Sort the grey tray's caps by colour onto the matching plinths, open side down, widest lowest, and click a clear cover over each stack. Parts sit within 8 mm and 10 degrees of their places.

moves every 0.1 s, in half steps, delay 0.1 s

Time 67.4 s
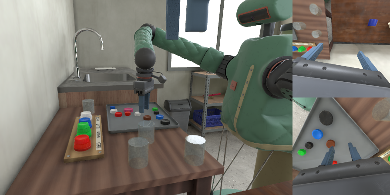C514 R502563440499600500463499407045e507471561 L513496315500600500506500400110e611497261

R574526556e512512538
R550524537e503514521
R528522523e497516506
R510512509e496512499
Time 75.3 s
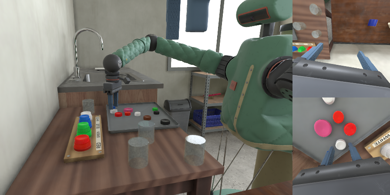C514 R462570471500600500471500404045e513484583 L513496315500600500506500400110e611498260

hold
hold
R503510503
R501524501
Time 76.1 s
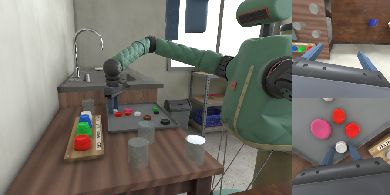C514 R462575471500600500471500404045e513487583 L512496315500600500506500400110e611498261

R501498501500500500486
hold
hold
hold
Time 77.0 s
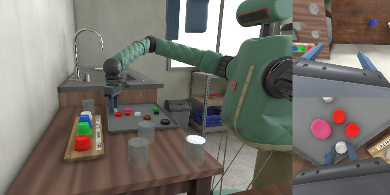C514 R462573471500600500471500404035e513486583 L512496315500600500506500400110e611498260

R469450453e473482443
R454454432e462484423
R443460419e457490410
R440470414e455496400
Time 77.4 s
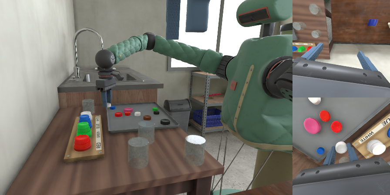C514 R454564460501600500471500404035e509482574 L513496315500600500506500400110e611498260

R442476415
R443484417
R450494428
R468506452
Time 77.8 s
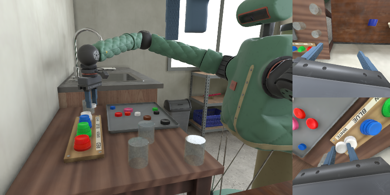C514 R440560441501600501471501404035e499482551 L512496315500600500506500400110e611498261

R483514477
R494510495
R500502500499500501500
hold
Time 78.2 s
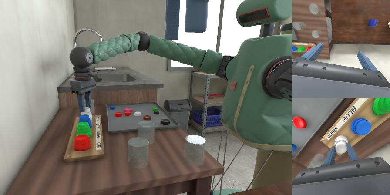C514 R437562437500600500471500404035e498484547 L512496316500600500506500400110e611497261

hold
R501502501
R501508501
hold
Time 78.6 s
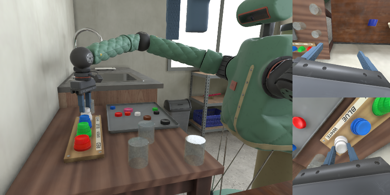C514 R437563437500600500471500404035e498484547 L513496315500600500506500400110e611498260

R503502503500500500510
hold
hold
hold
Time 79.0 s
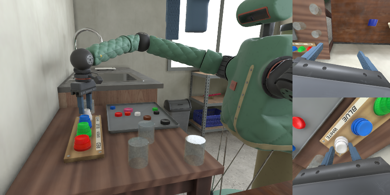C514 R438564437500600500471500404045e498485547 L513496315500600500506500400110e611498260

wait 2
R501480501
R504464504e501488490
R522460514e507482507
R543470530e513486528
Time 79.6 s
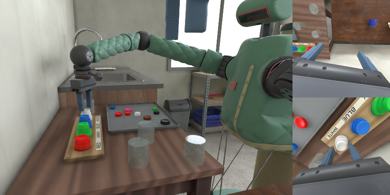C514 R438560437500600500471500404045e498483547 L512496315500600500506500400110e611497261

R565488548e518494551
R582506561e523498567
R588522563e523504567
R590532562e523510564
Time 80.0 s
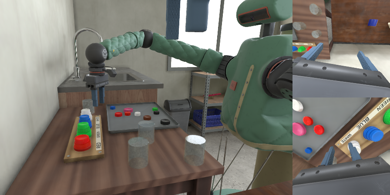C514 R452559447499600500471500404045e503479559 L513496316500600500506500400110e611497261

R579540555e520516556
R569542549e515520546
R544536532e506520527
R525530517
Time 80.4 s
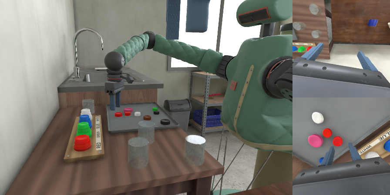C514 R468567458500600500471500404045e509480573 L513496315500600500506500400110e611498260

R509516505
R503504503
hold
hold
R501510501
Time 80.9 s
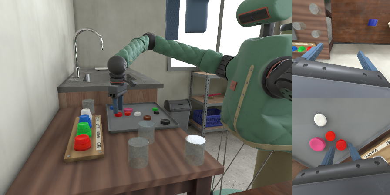C514 R469571459500600500471500404045e509482575 L512496315500600500506500400110e611498260

R501522501
R501522501
R501510501
hold
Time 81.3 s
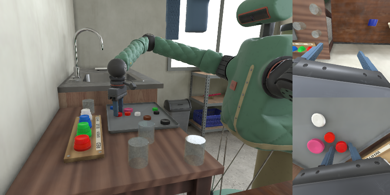C514 R469574459500600500471500404045e509484574 L512496315500600500506500400110e611498261

hold
R503498503500500500486
hold
hold
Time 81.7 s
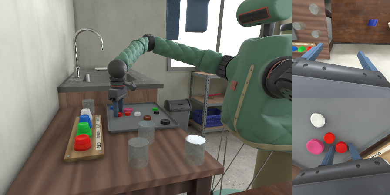C514 R469575459500600500471500404041e508485574 L513496315500600500506500400110e611498260

hold
hold
R501496501500500500494
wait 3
R501482501
R501466499
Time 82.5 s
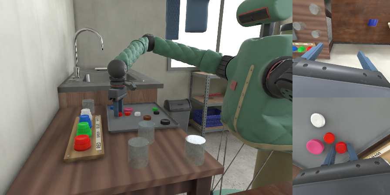C514 R469575459500600500471500404035e508485574 L513496315500600500506500400110e611498260

R498458482499500501500e493484475
R492460458e484482456
R486462428e471486428
R483466412e464492411
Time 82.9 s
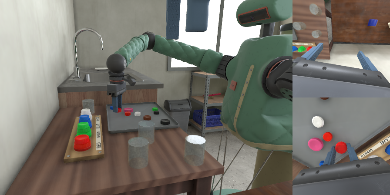C514 R468568455500600500471500404035e508481571 L513496316500600500506500400110e611498260

R482470400e462494401
R482472400e465496398
R482476400e468502395
R481478402e470506395
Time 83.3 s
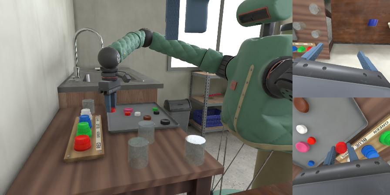C514 R464561432500600500471500404035e500477548 L512496315500600500506500400110e611498261

R482480398e473508392
R482484400e477510391
R481486399e481512389
R479486398
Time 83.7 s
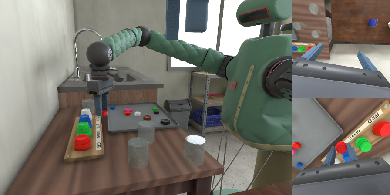C514 R460558413500600500471500404035e497477532 L513496315500600500506500400110e611497261

R480490396
R482500400
R484508407
R486514420e498530401
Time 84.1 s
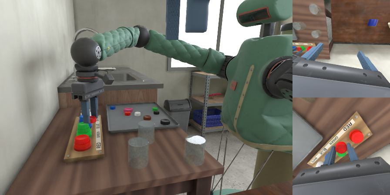C514 R455557391500600500471500404035e495480511 L513496315500600500506500400110e611497261

R492520449
R496520478
R500512497
hold
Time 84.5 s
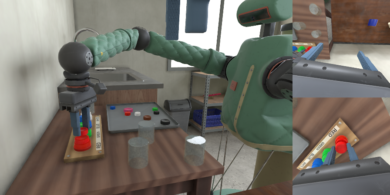C514 R453561379500600500471500404035e494484498 L513496315500600500506500400110e610497261

hold
R501498501
hold
hold
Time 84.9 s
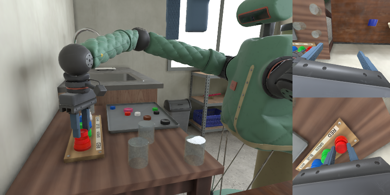C514 R453562379500600500471500404035e494484498 L513496315500600500506500400110e611497261

R501500501
R503504503
R503506503
R500502503500500500510
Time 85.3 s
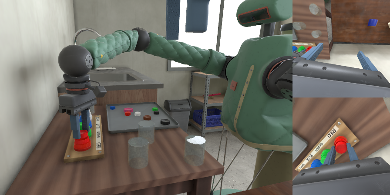C514 R453563379500600500471500404035e494485498 L513496315500600500506500400110e610497261

hold
hold
hold
hold
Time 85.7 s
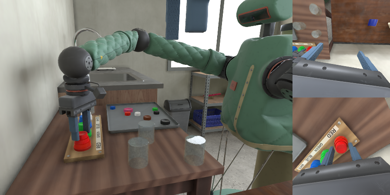C514 R453564379500600500471500404045e494485498 L513496315500600500506500400110e610497261

hold
R503482503
R506468505
R514464521
R526472543
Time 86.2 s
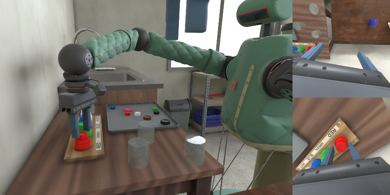C514 R453561379500600500471500404045e494483498 L512496315500600500506500400110e610497261

R539480567
R551488584500500500497
R556492593e504484585
R559498593e507486582
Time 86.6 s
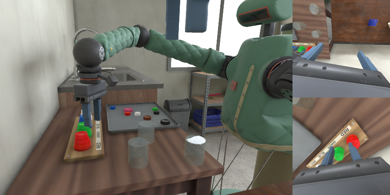C514 R460557392499600500471500404045e495479512 L512496316500600500506500400110e610497261

R559500596e510490584
R559502596e512496586
R557504595e513498584
R557506595500500497497e517498583
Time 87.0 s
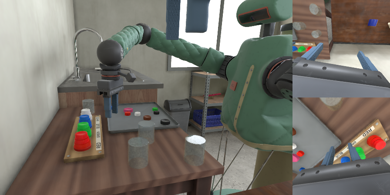C514 R472557411499600500471499404042e498474532 L513496315500600500506500400110e611497261

R559506596
R560508597
R559508596
R556508593e527504578
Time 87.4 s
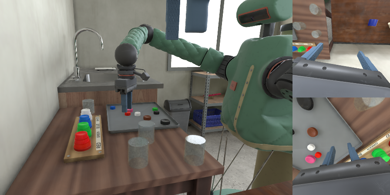C514 R486560433500600499471499404039e505473557 L513496316500600500506500400110e611498261

R556510593e531502579
R559510593e534508579
R557512595e538514583
R557514598e543516584
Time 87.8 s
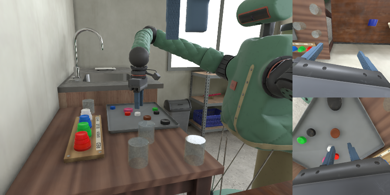C514 R496562450500600499471499404039e511473571 L513496315500600500506500400110e611497261

R557514595
R556516591
R553520585
R546522577e543524563
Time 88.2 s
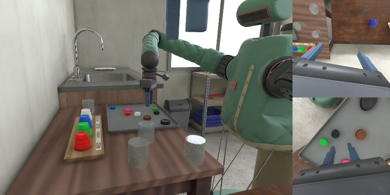C514 R507565469500600499471499404039e522476590 L513496316500600500506500400110e611498261

R531522552
R518518527
R509510511
hold
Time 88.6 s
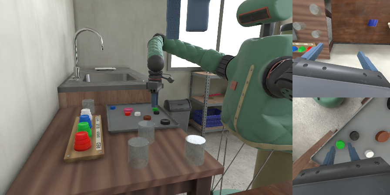C514 R514570481500600499471499404039e529481601 L513496315500600500506500400110e611498260

hold
hold
R500512503
R500524503
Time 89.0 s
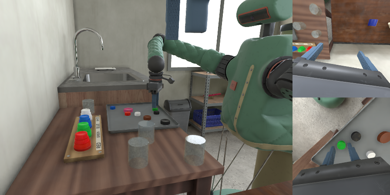C514 R515571481500600500471500404039e529481602 L512496315500600500506500400110e611498261

R501522501
R501510501
hold
hold
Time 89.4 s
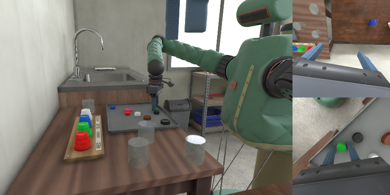C514 R514575481500600500471500404039e528483601 L512496315500600500506500400110e611498261

R501498501500500500484
hold
hold
hold
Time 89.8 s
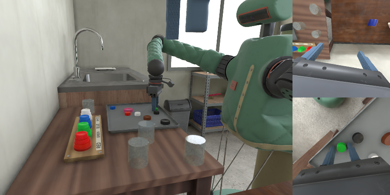C514 R514575481501600500471500404030e528483601 L513496315500600500506500400110e611498261

hold
hold
R501498501499500501495
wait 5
R501500501
hold
hold
R501484501
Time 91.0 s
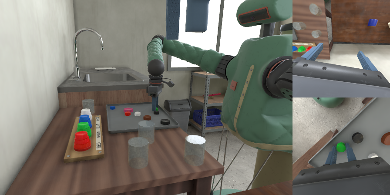C514 R514575481500600500471500404028e528483601 L513496315500600500506500400110e611498261

R500468497e501482493
R488462484
R474464466
R458470446
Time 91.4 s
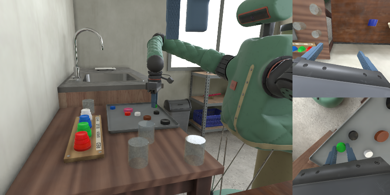C514 R513569479500600499471499404028e528480600 L513496315500600500506500400110e611498260

R443470429e448480421
R435474420e444480412
R433476418e446486411
R435480420e449494413
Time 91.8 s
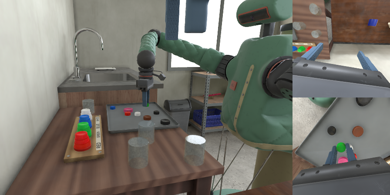C514 R500564463501600500471500404028e519475586 L512496315500600500506500400110e611498260

R435480420
R433482418
R435482420
R436486421e460502407
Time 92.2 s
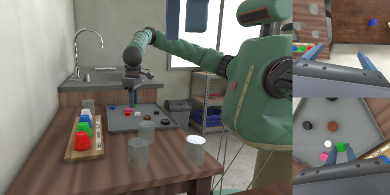C514 R486560446501600500471500404028e510474569 L512496315500600500506500400110e611498261

R435484417
R435486420
R433488418
R435490420
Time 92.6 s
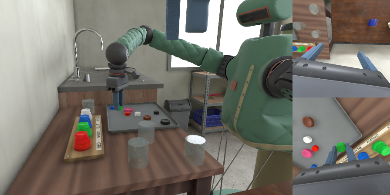C514 R472558429501600500471500404028e502474551 L513496315500600500506500400110e611497261

R433490418e472516397
R433492418
R435494420
R441498425
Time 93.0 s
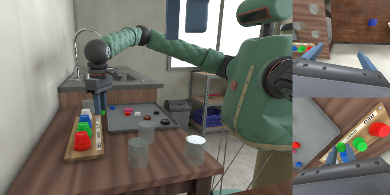C514 R458557411501600500471500404028e497477532 L513496315500600500506500400110e611497261

R447502436
R464510457
R481512480
R494506495
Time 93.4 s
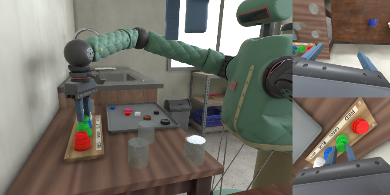C514 R448559398500600500471500404028e494482516 L512496315500600500506500400110e610497261

R499500501
hold
hold
R503502503
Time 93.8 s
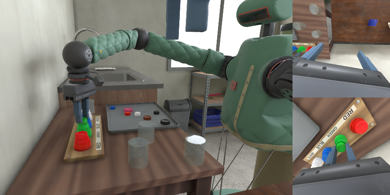C514 R447559398500600499471499404028e494482515 L513496316500600500506500400110e611497261

R503506503
R503506503
R501502501500500500510
hold
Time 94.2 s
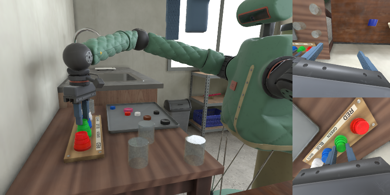C514 R448561398500600499471500404028e494483515 L513496315500600500506500400110e611497261

hold
hold
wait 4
R502496504
hold
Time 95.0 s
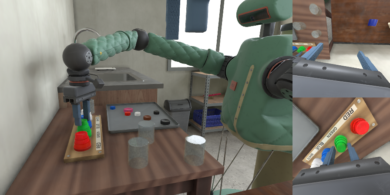C514 R448561398500600500471500404038e494483515 L513496315500600500506500400110e611497261

R503496503
hold
R501496501
R501494501
R503480503e501496484
R505464507
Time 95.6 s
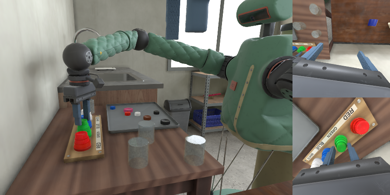C514 R448561398500600500471500404038e494483515 L513496315500600500506500400110e611497261

R517462523
R534472546
R549486571
R560498589
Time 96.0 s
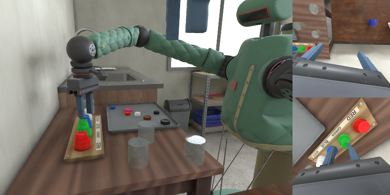C514 R451555403500600500471500404038e495478521 L513496315500600500506500400110e611497261

R567506596e514492586
R569510594e519492584
R569514594
R566518594501500499500
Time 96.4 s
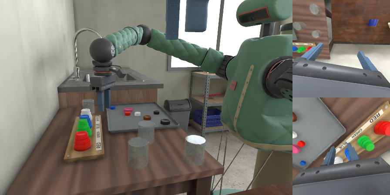C514 R464556421499600499471499404038e500475541 L513496316500600500506500400110e611497261

R564518593
R564522593e525506579
R566526594e530508581
R566526591e531510576
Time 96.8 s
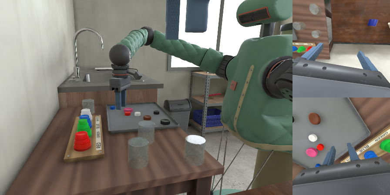C514 R477560441500600500472500404038e506475561 L512496315500600500506500400110e611497261

R561530585
R555530576
R538530553
R520524529
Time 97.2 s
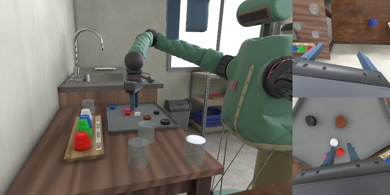C514 R491568460500600500471500404038e514478580 L513496316500600500506500400110e611498260

R509514511
hold
R501498501
hold
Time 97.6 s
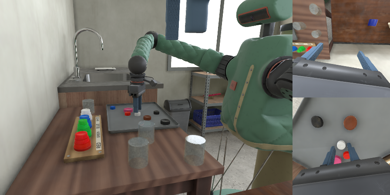C514 R492571462500600500471500404038e514479581 L512496315500600500506500400110e611498260

R501500501
R501512501
R501522501
R501520501
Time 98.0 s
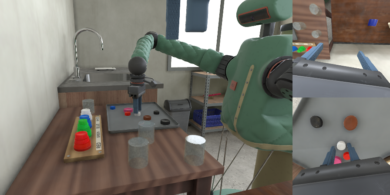C514 R492572462500600500471500404038e514480581 L513496315500600500506500400110e611498261

R501510501
R500502503
hold
R503498503500500500486
